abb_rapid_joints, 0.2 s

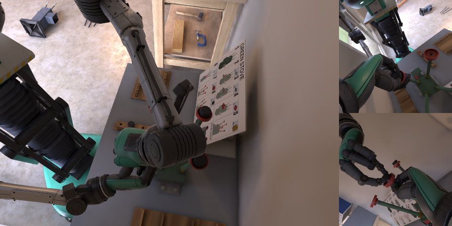R joints 19 5 -34 65 143 -36 -36, 493 113 346, -8 98 18, 99 6 8, 0, tips 17 48 121, 23 53 125, 6 44 122, -10 43 56, -22 42 51. L joints 90 7 -102 43 118 -106 -124, 496 90 402, 7 17 -98, 95 28 12, 19, tips 14 -31 124, 24 -63 125, 6 -66 126, -10 -43 56, -22 -41 51. Torso joints 449. Base. Camera 633 -28 883, -26 42 -87, 84 55 2
T_ROB_R: MoveAbsJ [18.5,4.7,-34.0,64.5,143.1,-36.4,-36.2], vmax, fine, tool0;
T_ROB_R: g_MoveTo 0.0;
T_ROB_R: Set_thumb [17.0,47.6,121.4];
T_ROB_R: Set_index [23.2,53.1,125.2];
T_ROB_R: Set_middle [6.2,44.4,122.2];
T_ROB_R: Set_ring [-10.0,43.4,55.6];
T_ROB_R: Set_little [-21.8,41.6,51.0];
T_ROB_L: MoveAbsJ [89.9,7.3,-102.3,42.8,118.3,-106.3,-124.1], vmax, fine, tool0;
T_ROB_L: g_MoveTo 19.1;
T_ROB_L: Set_thumb [14.5,-30.6,123.6];
T_ROB_L: Set_index [23.9,-63.5,125.0];
T_ROB_L: Set_middle [5.5,-65.9,125.7];
T_ROB_L: Set_ring [-10.1,-42.8,56.0];
T_ROB_L: Set_little [-21.8,-41.4,51.0];
Set_torso [448.8];
Set_base [0.0,0.0,0.0];

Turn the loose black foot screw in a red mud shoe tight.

T_ROB_R: MoveAbsJ [18.4,5.5,-33.5,64.5,143.4,-36.9,-35.9], vmax, fine, tool0;
T_ROB_R: Set_thumb [21.0,80.6,100.4];
T_ROB_R: Set_index [17.7,27.2,111.1];
T_ROB_R: Set_middle [4.2,35.4,117.0];
T_ROB_R: Set_ring [-10.2,43.7,55.3];
T_ROB_R: Set_little [-21.1,40.8,51.8];
T_ROB_L: MoveAbsJ [89.7,6.3,-102.3,41.5,118.3,-106.6,-124.3], vmax, fine, tool0;
T_ROB_L: g_MoveTo 4.4;
T_ROB_L: Set_thumb [14.4,-62.9,108.9];
T_ROB_L: Set_index [21.1,-48.1,119.8];
T_ROB_L: Set_middle [5.6,-46.9,117.6];
T_ROB_L: Set_ring [-10.6,-42.3,56.4];
T_ROB_L: Set_little [-21.4,-41.2,51.4];
Set_base [0.0,0.1,0.0];
